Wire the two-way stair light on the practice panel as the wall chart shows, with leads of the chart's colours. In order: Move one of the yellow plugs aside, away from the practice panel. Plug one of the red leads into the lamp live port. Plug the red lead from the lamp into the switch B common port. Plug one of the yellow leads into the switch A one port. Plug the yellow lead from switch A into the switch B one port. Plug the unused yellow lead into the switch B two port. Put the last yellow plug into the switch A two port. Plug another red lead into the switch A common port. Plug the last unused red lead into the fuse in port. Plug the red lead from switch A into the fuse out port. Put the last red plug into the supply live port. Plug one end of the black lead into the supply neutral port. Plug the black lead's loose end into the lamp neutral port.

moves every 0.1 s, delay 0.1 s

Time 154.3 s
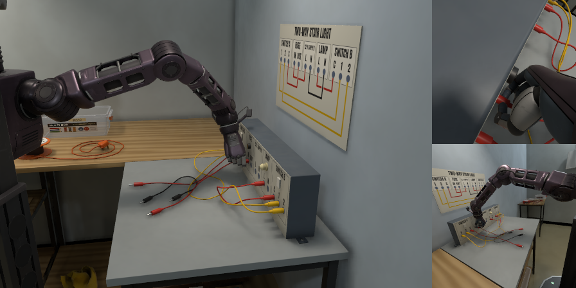C519 R524615531521588543516541410000t514530590i515548592m506538553r491536547l482535542e468527498

Rt504524482
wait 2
Rt502514492i503485491
Rt501500500i500499500
Rt500498500i500502500
Rt500496500i499504500
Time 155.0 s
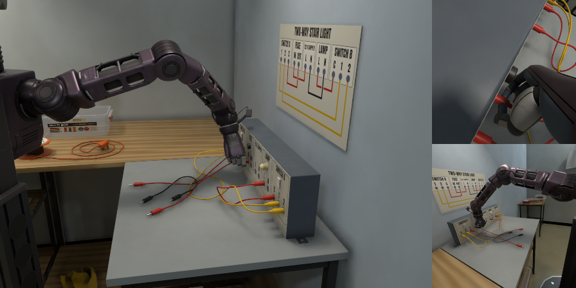C519 R524615530521588543516541410002t514529590i515548592m506538553r491536547l482535542e468527498

Rt500494500i499507499m500499502r500500501l500500501
Ri499506499m500500505r500498505l500498504
Rt501498500i500503499m500499506r500499504l500499503
Rm500499506r500498504l501498505
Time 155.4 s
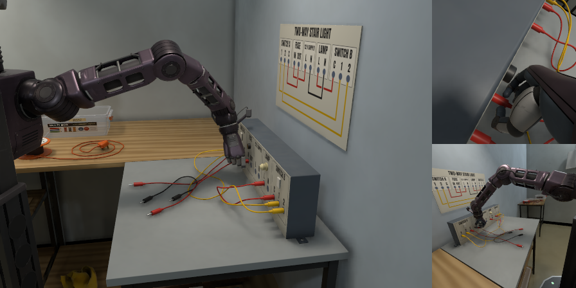C519 R523615530521588543516541410010t514523590i514555592m506537555r492535548l482535544e468527498

R498498499t500501500i500499500m500500504r500499504
R498496498t500501500m500500503l501499503
R496493497r500501503
R493491495r500500502l500500501
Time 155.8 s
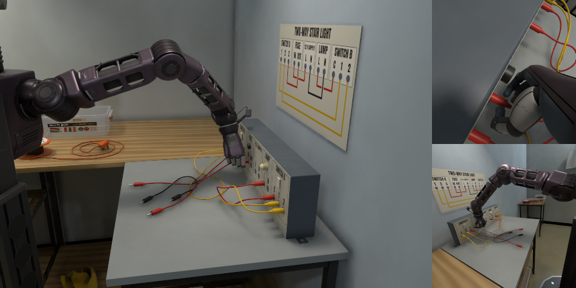C519 R523614530521588543516541410010t514524590i515555591m506536562r492533554l482533549e468526497

R488488494500502500500r500500501l500500501
R483486492499504500500
R478487492498509500500t500498500i500502500
R474490493498515499500
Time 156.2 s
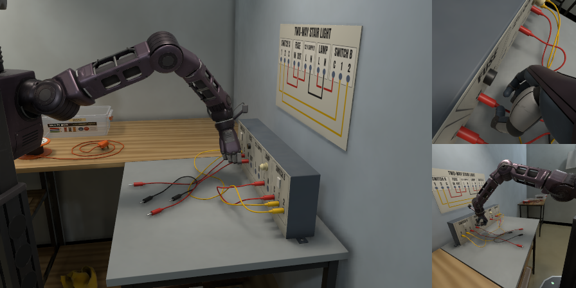C519 R519610528522588543514540410009t515524590i515555591m506536562r492534555l482533550e466520496

R472494495497521499500
R471497496496526500500
R472500498496529500500t500499500
R473501499496531501500
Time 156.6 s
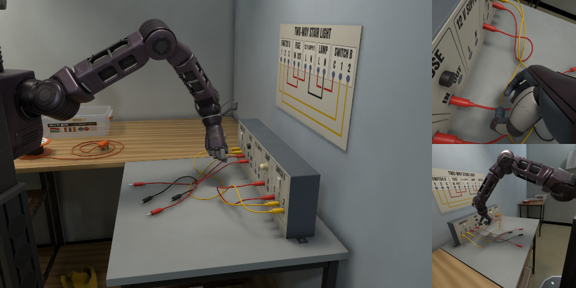C519 R509607525533589531488537408012t514522590i514557591m506536562r492534555l482533550e461513501

R472501499496533501500
R473501499496533501500
R473502499496533502500
R474502499496533503500e499506511
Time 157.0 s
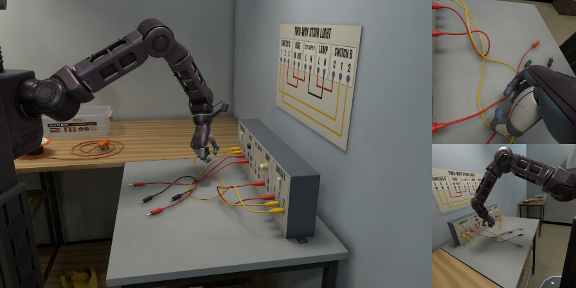C519 R498608523542590508448532421013t514522590i514557591m506536562r492534555l482533550e459513508

R474501499496532503500
R474501499497532503500
R474501499498532503500
R474501498498533504500
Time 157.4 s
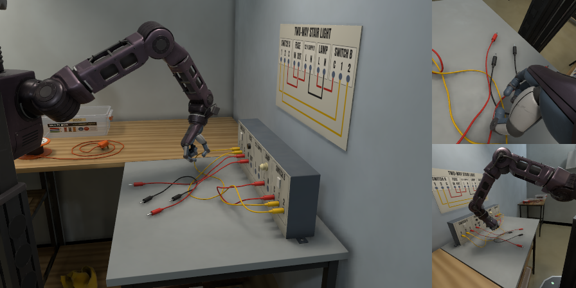C519 R487609522537591485417526451013t514522590i514557591m506536562r492534555l482533550e458515511

R474501498498532504500
R474502498498533504500
R475501497499532504500
R475501497500532504500
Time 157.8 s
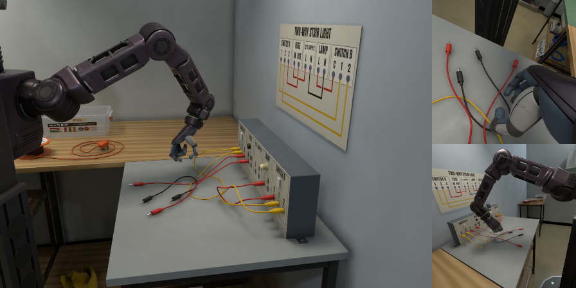C519 R476609521521592467402520494013t514522590i514557591m506536562r492534555l482533550e460515509

R475501497501533505500
R475501497501532505500
R475501497501532504500e502495481
R474502497501532504500e500493480
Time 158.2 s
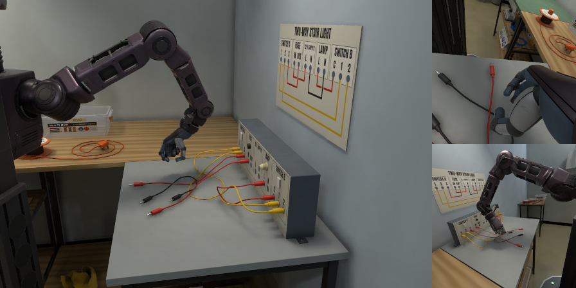C519 R466610520498593463409514539013t514522590i514557591m506536562r492534555l482533550e462514501

R475502497502533504500
R476503497503533504500
R479504497503532504500
R482507497503530503500
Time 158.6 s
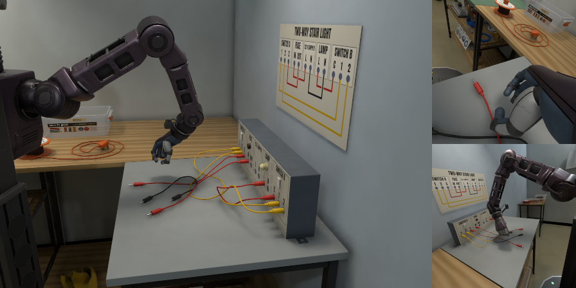C519 R455611519477593471436508576013t514522590i514557591m506536562r492534555l482533550e462511491

R487508498503526503500
R492509498503522502500
R495508499502517501500
R497506500502511501500
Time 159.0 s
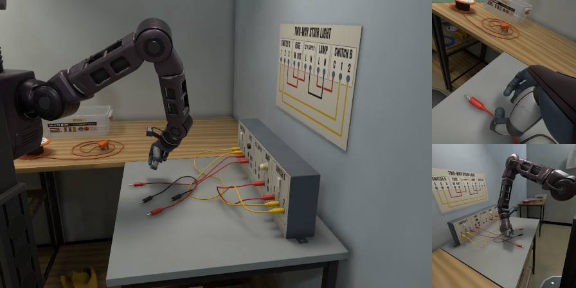C519 R449614518465593487470502595013t514522590i514557591m506536562r492534555l482533550e463514478

R499503501501506500500
hold
R499500500500500500500
R499500500
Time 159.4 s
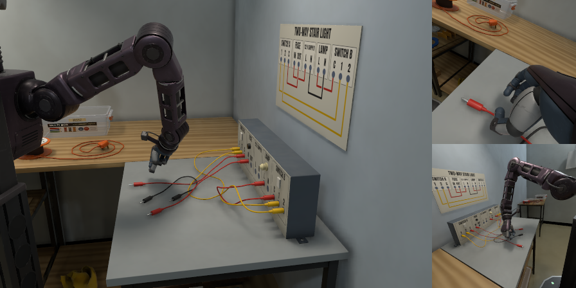C519 R449616518463593492480501598013t514522590i514557591m506536562r492534555l482533550e464516474

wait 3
R499500501
hold
R500500501
hold
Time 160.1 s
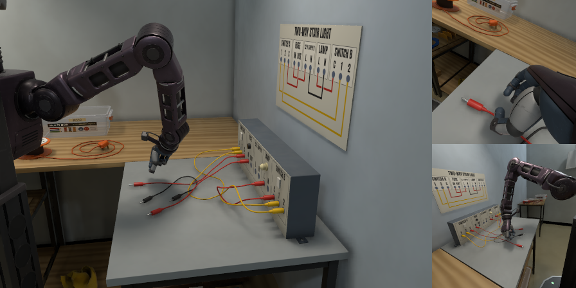C519 R449616518463593492480500598013t514522590i514557591m506536562r492534555l482533550e464516474

hold
hold
R496502500
R493506499
R489511498
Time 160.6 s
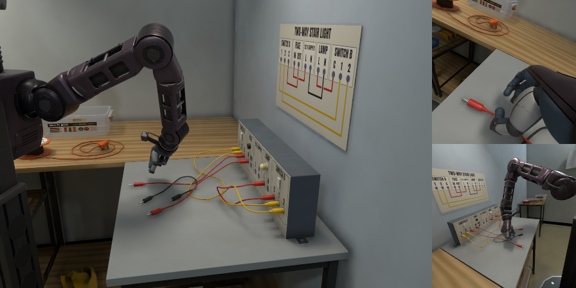C519 R448617518463593492480500598013t514522590i514557591m506536562r492534555l482533550e464516474

R486516498
R483520498
R484521497
R488518498
